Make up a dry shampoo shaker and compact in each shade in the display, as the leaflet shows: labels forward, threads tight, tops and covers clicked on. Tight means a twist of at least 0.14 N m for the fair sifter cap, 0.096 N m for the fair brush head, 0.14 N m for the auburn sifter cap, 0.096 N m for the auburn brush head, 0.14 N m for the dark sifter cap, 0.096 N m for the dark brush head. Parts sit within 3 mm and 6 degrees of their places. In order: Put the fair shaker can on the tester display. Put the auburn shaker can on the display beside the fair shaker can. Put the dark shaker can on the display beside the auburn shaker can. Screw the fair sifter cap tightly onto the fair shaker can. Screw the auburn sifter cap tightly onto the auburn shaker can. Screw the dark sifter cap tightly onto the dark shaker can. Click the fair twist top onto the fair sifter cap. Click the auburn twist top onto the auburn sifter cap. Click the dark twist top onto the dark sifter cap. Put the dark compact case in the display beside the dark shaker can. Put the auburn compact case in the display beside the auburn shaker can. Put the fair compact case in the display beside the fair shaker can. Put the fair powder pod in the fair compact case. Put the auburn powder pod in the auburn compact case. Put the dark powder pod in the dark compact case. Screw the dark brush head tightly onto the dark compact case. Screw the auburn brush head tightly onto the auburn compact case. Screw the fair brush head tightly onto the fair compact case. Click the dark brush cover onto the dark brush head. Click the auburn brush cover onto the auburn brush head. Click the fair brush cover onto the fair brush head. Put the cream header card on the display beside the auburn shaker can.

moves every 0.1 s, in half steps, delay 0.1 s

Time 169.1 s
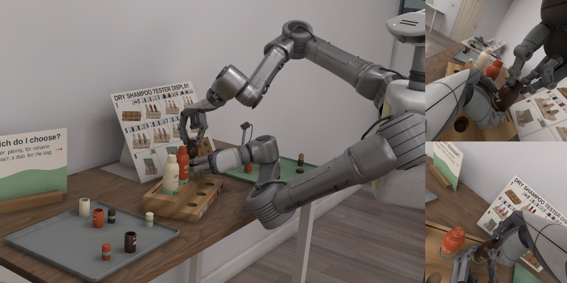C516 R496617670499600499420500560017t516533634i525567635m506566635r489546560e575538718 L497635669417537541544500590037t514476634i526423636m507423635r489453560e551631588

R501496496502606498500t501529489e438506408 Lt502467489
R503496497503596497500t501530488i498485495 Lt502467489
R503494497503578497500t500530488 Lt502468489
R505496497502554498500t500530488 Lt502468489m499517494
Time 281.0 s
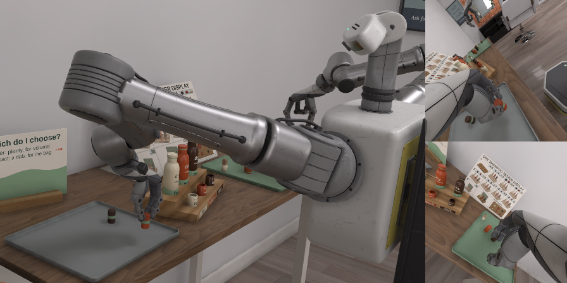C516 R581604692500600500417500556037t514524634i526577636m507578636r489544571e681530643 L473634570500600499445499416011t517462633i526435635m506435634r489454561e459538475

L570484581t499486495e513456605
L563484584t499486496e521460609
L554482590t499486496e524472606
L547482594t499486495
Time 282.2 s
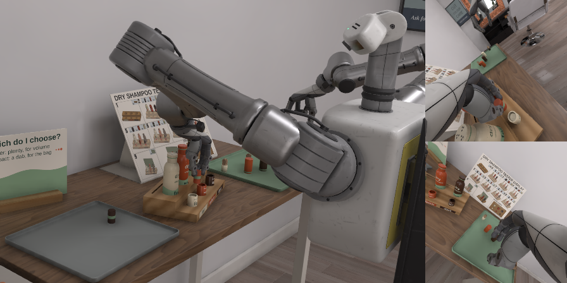C516 R581604692500600500417500556037t514524634i526577636m507578636r489544571e681530643 L502625629500600499445499416011t517462633i526435635m506435634r489454560e470534534

L517510563t498486495
L508518530t498486495
L502516509t498486495
L500510502t498486495
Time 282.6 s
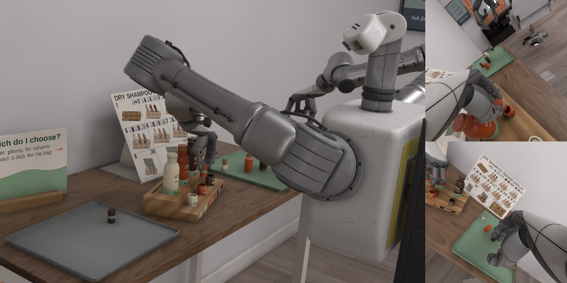C516 R581604692500600500417500556037t514524634i526577636m507578636r489544571e681530643 L505627644500600499445499416011t517462633i526435635m506435634r489454560e475540545

L500506500t498486495
Lt498486495
Lt498486495
Lt498486495
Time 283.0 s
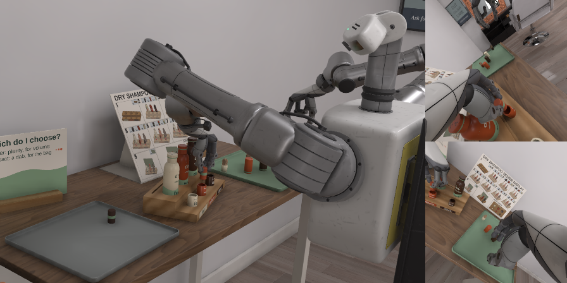C516 R581604692500600500417500556037t514524634i526577636m507578636r489544571e681530643 L505629645500600500445500416011t517462633i526435635m506435634r489454560e475542546

Lt497486495
Lt497487495
L500500498t497487495
Lt497486495
L501500496t497486496
L497508493502500498500t497486496
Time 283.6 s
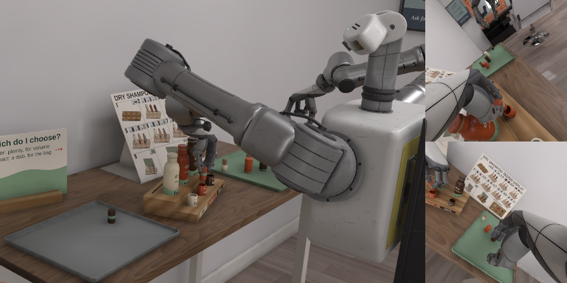C516 R581604692500600500417500556037t514524634i526577636m507578636r489544571e681530643 L505629645500600500445500416011t516463633i526435635m506436634r489454560e475542546

L496518491503500497500t497486495
L495522493t497486495
L499518496t497486495
L501520496t497486495
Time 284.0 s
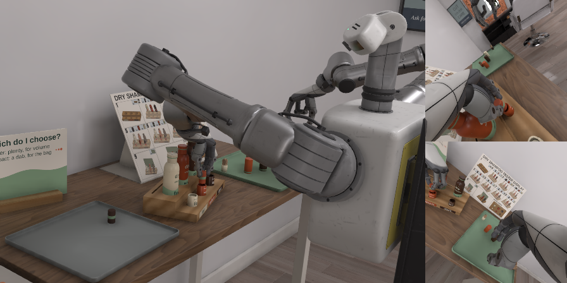C516 R581604692500600500417500556037t514524634i526577636m507578636r489544571e681530643 L505633644502600501445502416011t516463633i526435635m506436634r489454560e474545546

L501522496t496486495
L500520498t496486495
L500518498t496486495
Lt496486495
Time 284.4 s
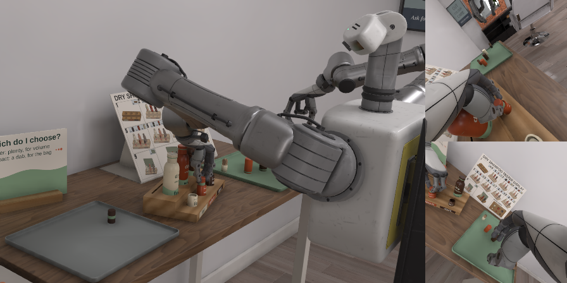C516 R581604692500600500417500556037t514524634i526577636m507578636r489544571e681530643 L505637644502600501445502416011t516463633i526435635m506436634r489454560e474548546

Lt496486495
L503498497t496486495
Lt496486495
Lt497490497i499507498m501504498
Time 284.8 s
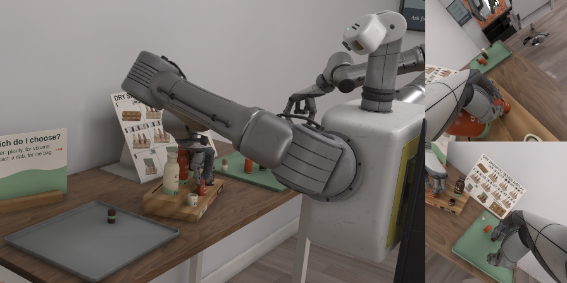C516 R581604692500600500417500556037t514524634i526577636m507578636r489544571e681530643 L505639644502600501445502416011t516463633i526435635m506436634r489454560e474548547

Lt499497499i499502499m500502499
Lt500501500i500499500m499500500
Lm499499500
Li500499500
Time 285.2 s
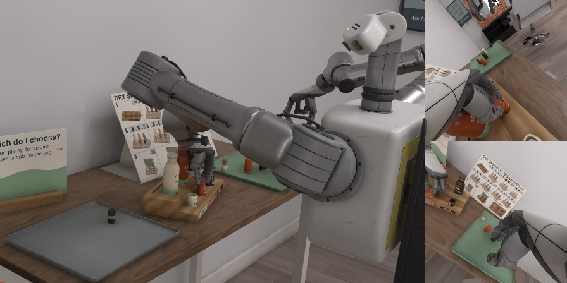C516 R581604692500600500417500556037t514524634i526577636m507578636r489544571e681530643 L505639644502600501445502416013t516464634i526434635m506435634r489454560e474548547

Lt500501500i500499500m500499500
Lt500503500i500497500m500497500
Lt499507500i500493500m501493500r500501503
L501494496i500494500r500502506e503496503
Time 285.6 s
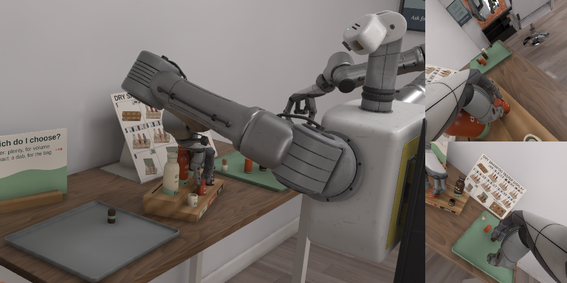C516 R581604692500600500417500556037t514524634i526577636m507578636r489544571e681530643 L505639644502600501445502416017t516465634i526432635m506433634r489454560e474548547

L501474496r500502508
L500450490502502500500t500502501m500498501r500502507
L497438458503512497500m500499501r500501505
L492440425502522492500e449504423
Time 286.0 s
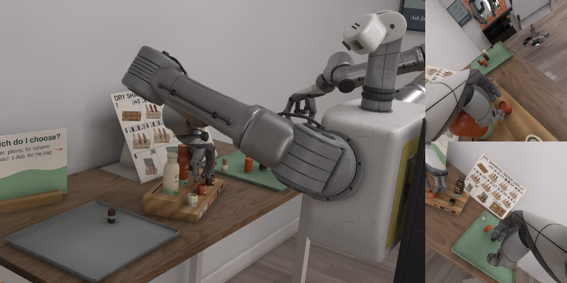C516 R581604692500600500417500556037t514524634i526577636m507578636r489544571e681530643 L505634644502600501445502417029t515472634i526426635m506427635r489456568e474545545

L486458397502528490500e441520407
L480476387502528490500e444530403
L465482390500524492500
L446474402499520494500
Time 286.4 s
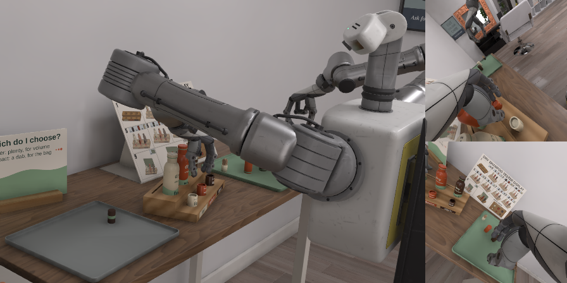C516 R580604691500600500417500556037t514524634i526577636m507578636r489544571e681530643 L503625625507600503432507427030t515472634i526426635m506426635r489457571e463546527

L427464422499514494500e471526420
L411456439497508495500
L401454456497500497500
L398460463496494499500
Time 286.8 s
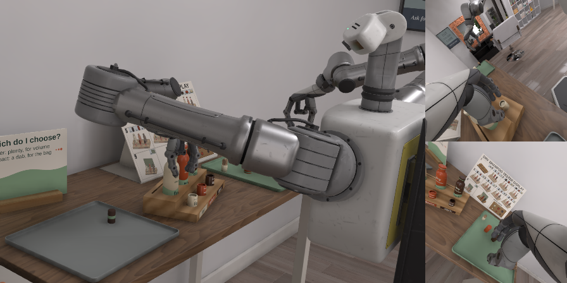C516 R581604691500600500417500556037t514524634i526577636m507578636r489544571e681530643 L489618609511599503425510435030t515472634i526426635m506426635r489457571e456550508

L395482466497486503500e495498466
L395510466497478505500e495504468
L402542470497472505500e495510474
L413568475496466507500
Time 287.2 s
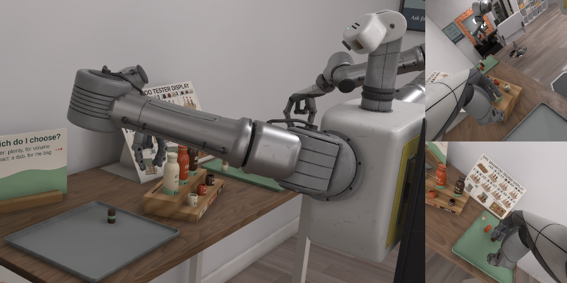C516 R581604692500600500417500556037t514524634i526577636m507578636r489544571e681530643 L467614602509600503431508428030t515472634i526426635m506426635r489457571e455551500

L424582481495462511500
L436584484495462511500
L456568488498470510500
L475546492501480506500e499504504
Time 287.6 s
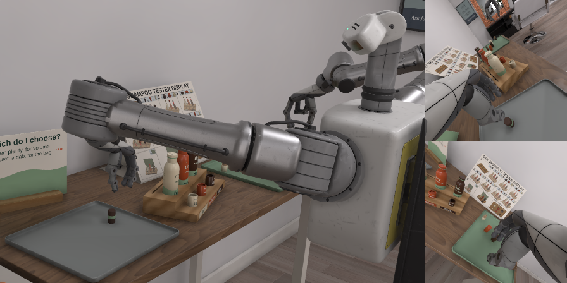C516 R581604692500600500417500556037t514524634i526577636m507578636r489544571e681530643 L450630598503600500451502413030t515472634i526426635m506426635r489457571e454555496

L489526495501490504500e499504504
L495514497501494504500e499504504
L498508498e499506504
Le501500506
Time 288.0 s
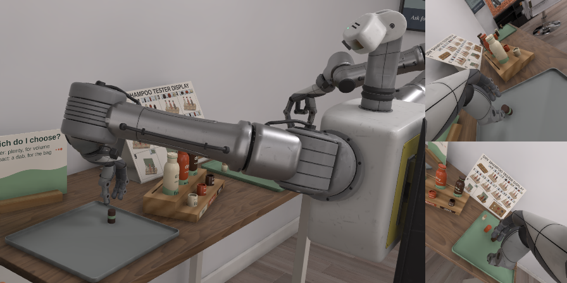C516 R581604692500600500417500556037t514524634i526577636m507578636r489544571e681530643 L446637597500600500460500408030t515472634i526426635m506426635r489457571e454555496

L500500498
L500498498500500500500
hold
hold
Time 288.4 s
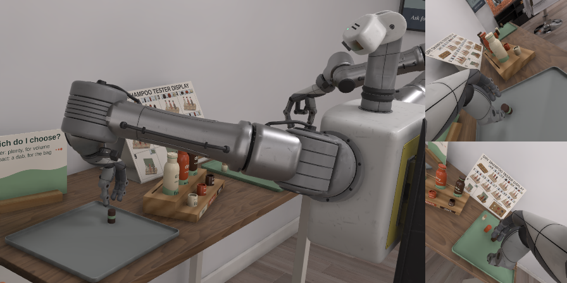C516 R581604692500600500417500556037t514524634i526577636m507578636r489544571e681530643 L446638597500600500461500408030t515472634i526426635m506426635r489457571e454555496

L501514496
L503530497
L500536498
L500532498
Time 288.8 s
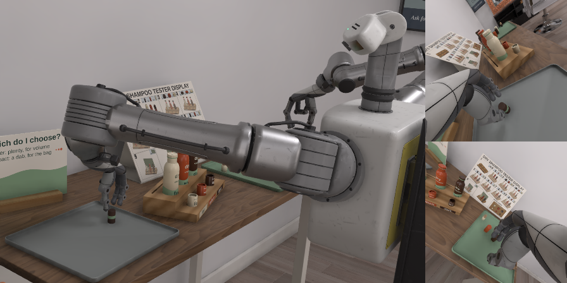C516 R581604692500600500417500556037t514524634i526577636m507578636r489544571e681530643 L446642597500600500461500408030t515472634i526426635m506426635r489457571e453557496

L501518496500500500500
hold
hold
L500498498
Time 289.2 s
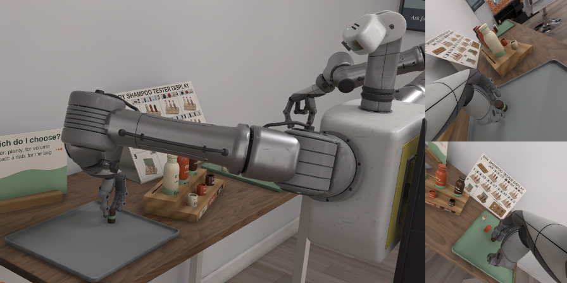C516 R581604692500600500417500556037t514524634i526577636m507578636r489544571e681530643 L446646597500600500461500408030t515472634i526426635m506426635r489457571e453560497

L500500498t500497500i500501500m500502500
L500502498t501494500i500504500m500506500
L500504498500498500500t501491500i500508500m500509500
Lt501495500i500510500m500505500
L500500498500502500500t501495500i500505500m500506500
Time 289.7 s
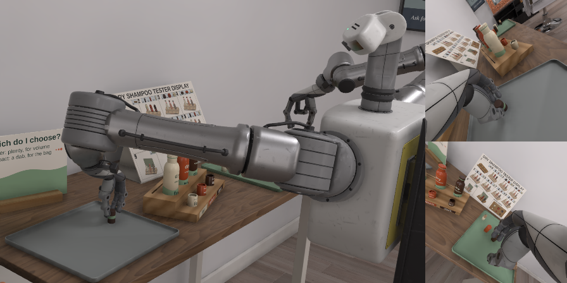C516 R581604692500600500417500556037t514524634i526577636m507578636r489544571e681530643 L446646597500600500461500408020t516467635i526430635m506432636r489457571e453560497

L500498498500502500500t500499500i499500500m500501500
Lt501491497i499502499m500504498r500500499
Lt501485495i498505498m500505497r500500497
Lt501487495i499506498
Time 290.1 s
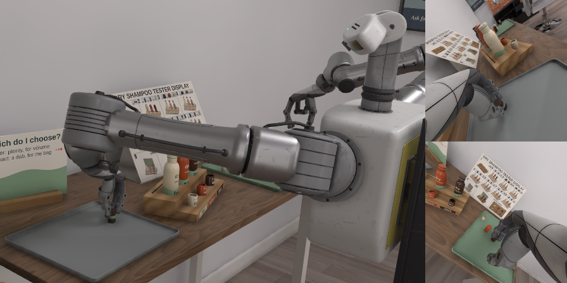C516 R581604692500600500417500556037t514524634i526577636m507578636r489544571e681530643 L446646597500600500461500408014t516464635i526433636m506435636r489457571e453560497

Lt501488497i499508498m500506498r500500497
L503494497t501489497r500500497
L507478497t500489497r500500497
L517460498t501488496r500500497
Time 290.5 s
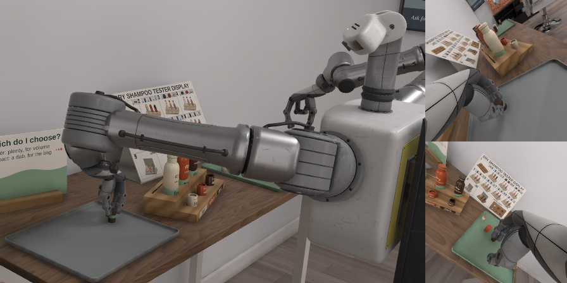C516 R581604692500600500417500556037t514524634i526577636m507578636r489544571e681530643 L446646597500600500461500408011t516463634i526434636m507436635r489457567e453560497

L549458501t501488496r500499497e506454499
L583466504t501488496r500499497
L605478505t501487496
L609486506t501485495i498508497m500506497r500499498e518438531
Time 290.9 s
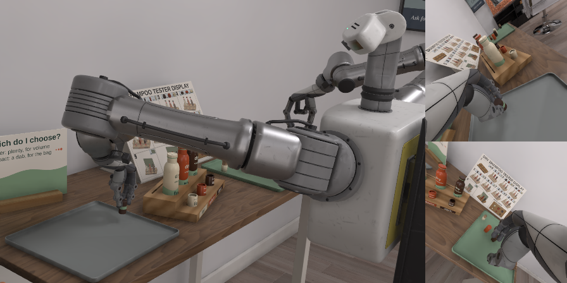C516 R581603691500600500417500556037t514524634i526577636m507578636r489544571e681530643 L456639598500600500461500408011t516462634i526434636m507436635r489456563e454551497

L609490506t501484495i498509497m500507497e525430544
L607490505t501483494i498510497m500508497r500499499e528436551
L610492504t501483494r499498499e512476529
L612494502t501483494e492530510
